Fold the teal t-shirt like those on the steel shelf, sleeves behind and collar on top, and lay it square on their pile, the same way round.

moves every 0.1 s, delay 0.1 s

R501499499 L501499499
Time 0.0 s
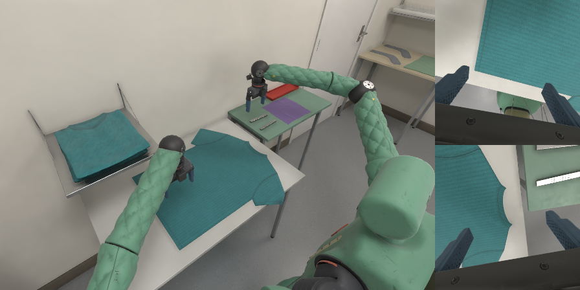C543 R551684527500600500576500565110e674645499 L459692397500600500576500565110e435656274

L500494498
L500487497501500501500
L499477495502500502500
L498468492503500502500
L496458491503500503500
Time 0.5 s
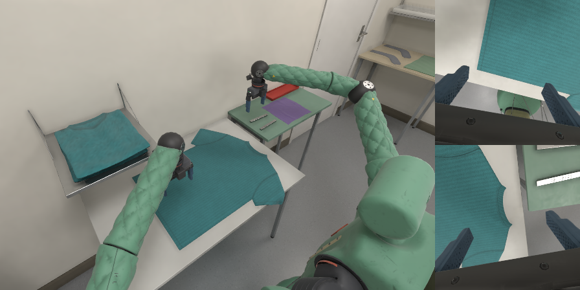C543 R551684527500600500576500565110e674645499 L458686395498600502576500565110e435655272

L494452489503500504500e504486496
L492448489504500504500e505484495
L490447488504500504500e505486495
L489448488504500503500e505486497
L489449488504500504500
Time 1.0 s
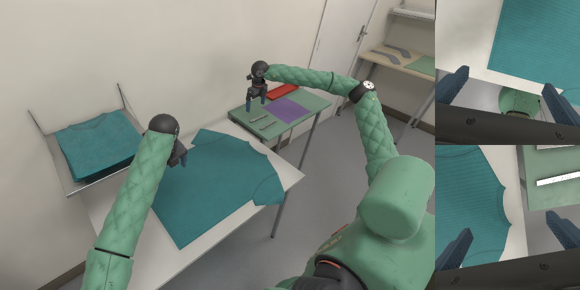C543 R552684527500600500576500565110e674645499 L453660389492599509576500565110e438648267

L487448488505500504500
L486450489505500504500
L484449489505500505500e504488501
L482449489505500506500e505485501
L481449489505500505500e505486502
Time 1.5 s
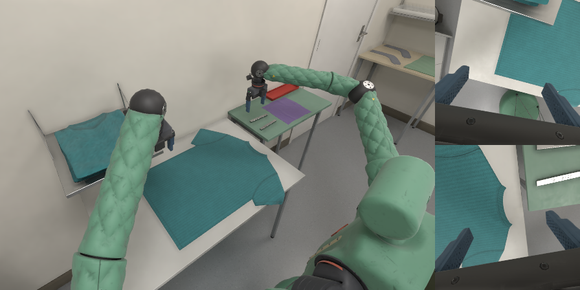C543 R551684527500600500576500565110e674645499 L445633384485597518576500565110e441641264

L479449490506500505500e504487504
L478451490506500505500e508480501
L477452490505500505500e510477500
L478455490505499505500e507482503
L480462493504499505500e504488507
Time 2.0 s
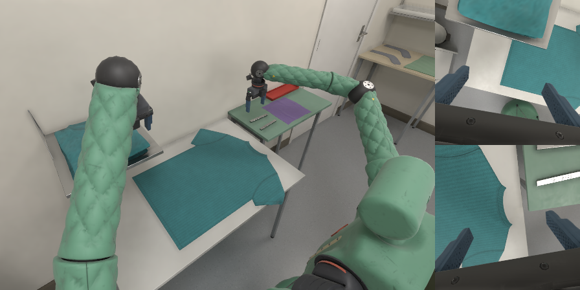C543 R551684527500600500576500565110e674645499 L433607378477593528576499565110e445632262

L484470494503500504500
R501499500 L488478496503500503500
L494486498
L498493498
L501497499
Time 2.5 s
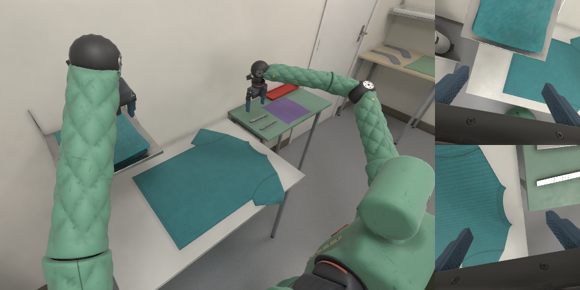C543 R551684527500600500576500565110e674645499 L425596376473591532576500565110e447628263

hold
hold
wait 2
L503497499
L504497499
hold
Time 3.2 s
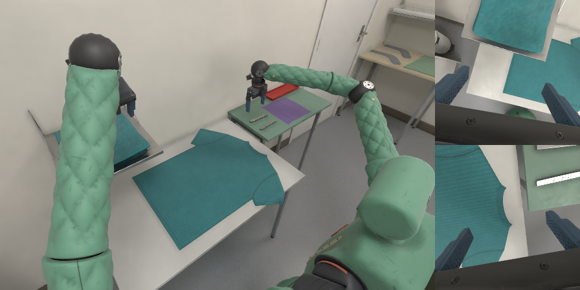C543 R551684527500600500576500565110e674645499 L425595376473591532576500565110e447627263

hold
hold
R503503489500500500497 L504507499500500500497
R505508476500501500492 L508517498500499500492
R507513464500502500500 L511528497500498500500
R509516456500502501496e509505501 L514533496500497500496e496516488
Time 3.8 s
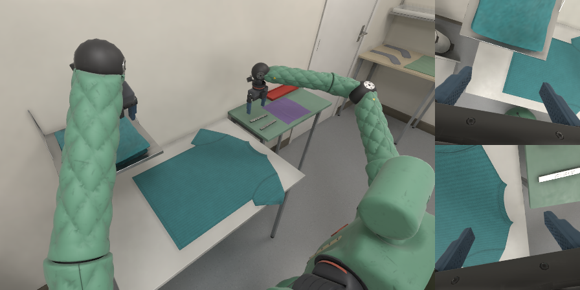C543 R552686523500600500576500564102e676646499 L427599376473591532576500565102e447630261

R509519452500502501500e509505500 L514537497500497500500e496516487
R509518452500502500495e506505501 L515537497500497500495e496517489
R509519452499502500500e503506501 L515538497500498500500e496518490
R509519454499502500497e502505501 L514535497500498500497
R508515462499502500500 L512529497500498500500
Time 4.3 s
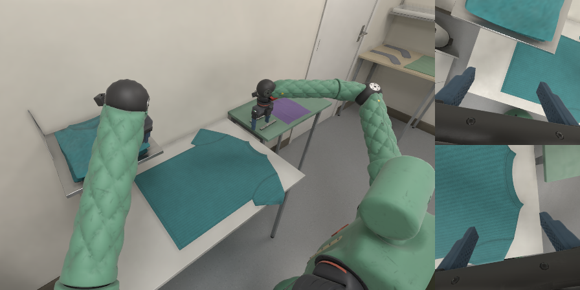C543 R556696498500600501579500561093e682648498 L434619374470590531572500569093e445639253

R506510471 L510521498
R504506484 L506511499500499500500
L503502500
hold
hold
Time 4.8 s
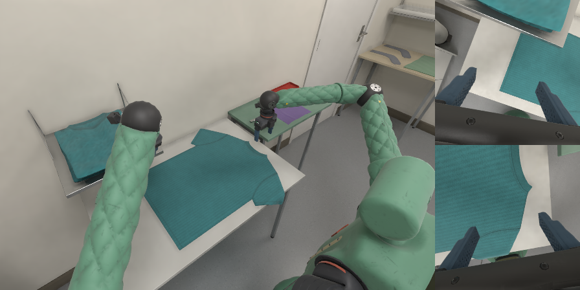C543 R558701485500600500580500560090e684649498 L437629374469590530570500571090e444644249

hold
hold
R502498499
R502497499 L501497499
hold
hold
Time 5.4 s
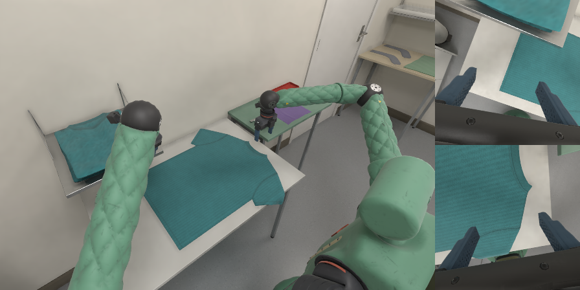C543 R558701485500600500580500560090e684649498 L437629373469590530570500571090e444644249

hold
R502500495 L504506499499499499500
R503502489500501500496 L507515498498498498495
R504504483 L510526497498496497500
R504506478500500500492 L512534496497494496491e498509497
R505509472e495499501 L514544495496493495500e498512496
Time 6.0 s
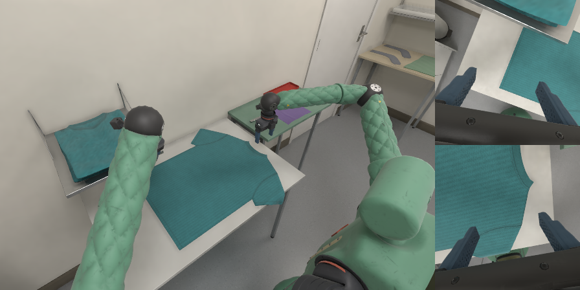C543 R559702481500600500580500559087e684650498 L439636373471592527568500573090e444646248

R506511468500500500495e494499501 L516549494496492494496e497515496
R506513467e493502502 L517553494496491493500e496516497
R506514468500500500496e492503502 L516553496496492493495e496515499
R507515469e491503502 L514553497495492493500e496514500
R507516470500500500496e491504502 L514553497495491493496e495514502
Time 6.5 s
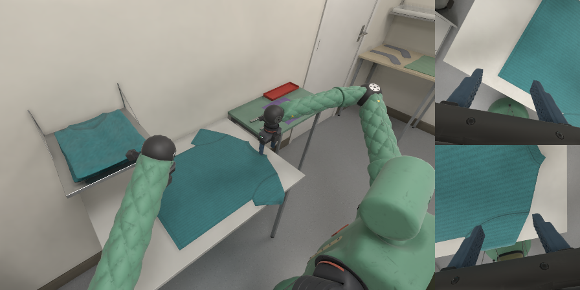C543 R561709465500600501581500559073e682649498 L446663370478596516556499583072e443654244

R507517470e490504503 L513554498496491494500e496514502
R507517471499500500496e489505503 L512553499497491494497e496514503
R507517472e489505503 L511553500498491494500e496514503
R508518473500500500496 L510553501498491495496e495515504
R508519473 L510554501498490495500e495514505
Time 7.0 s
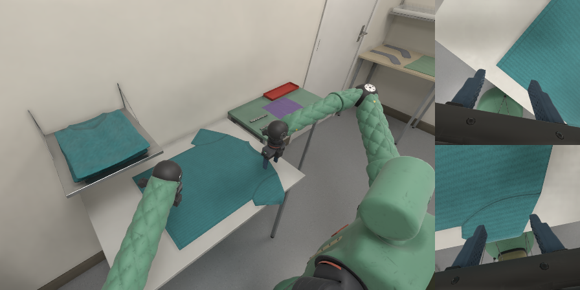C543 R563718449500600500581500559065e678650499 L452693369487599506541499591065e442661243

R508521474500500500497 L510554501499490495497e496513505
R508522475 L509554501499490495500
R509522476499500501497 L508552501499491495497
R508521479 L507547502499492496500
R507519483 L506540502499493497500
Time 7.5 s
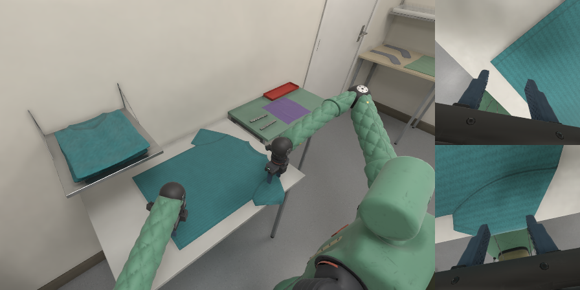C543 R567730435500600501581500559055e672653501 L457722370496600501524500597055e440669244

R505514488 L505529501499494497500e496506507
R504509492 L504519501500496498500e497503505
R503504495500500500500 L503508500e498501505
L502502500
hold
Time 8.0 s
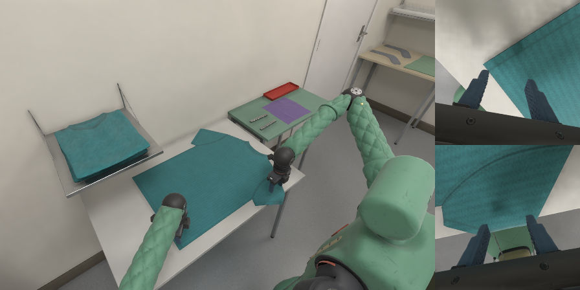C543 R569737429500600500581500559055e668657502 L458738370500600500515500599055e439673246

hold
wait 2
R501504500 L501503500
R501510500 L501509501
R501514500 L501513501
R501514499e495508502 L501513501
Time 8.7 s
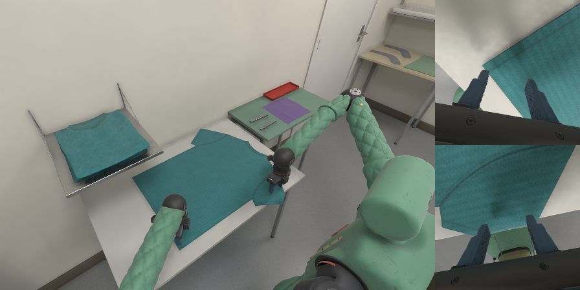C543 R569740429500600500581500559055e667658503 L458740371501600500515500599055e439673247

R502514499e494508501 L502513501
R502512500500499500500e497507502 L502511501
R501506500 L501505501
L501501500
hold
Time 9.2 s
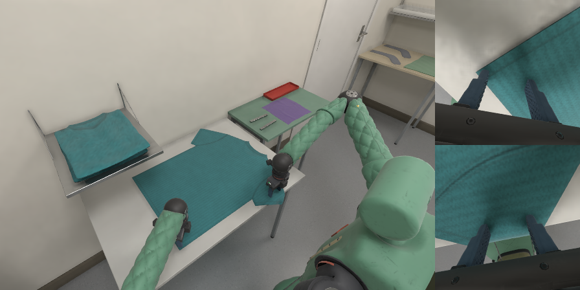C543 R569747429500600500580500560055e666661503 L458746371500600500515500599055e438675248

hold
hold
R501501500 L501499500
L501500500
R501501500 L501501500
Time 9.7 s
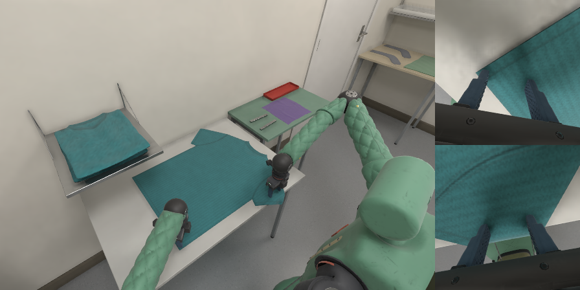C543 R569747429500600500580500560055e666661503 L458747371500600500515500599055e438675248

R501501500 L501501500
R502502499500500500497 L501501500
R502502499 L501501500500499500497
L501501500500499500496
hold
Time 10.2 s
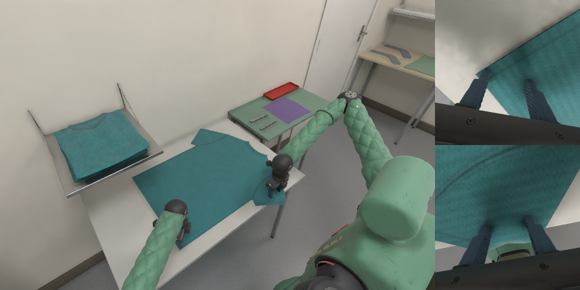C543 R569748429500600500580500560053e665662503 L458748371500600500514500599051e438676248

L501500499500500500503
hold
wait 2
R501500500500500501503
hold
hold
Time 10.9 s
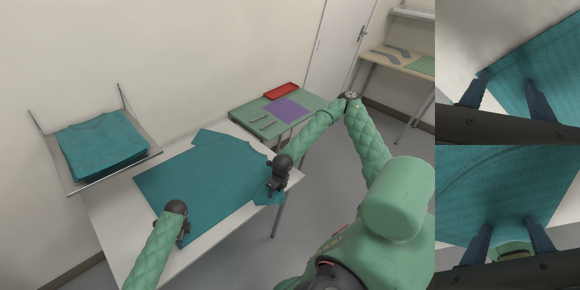C543 R569748429500600500580500560052e665662503 L458748371500600500514500599054e438676248

hold
R501500500500500500497
hold
hold
R501500500500500500490
R501501500 L502501500
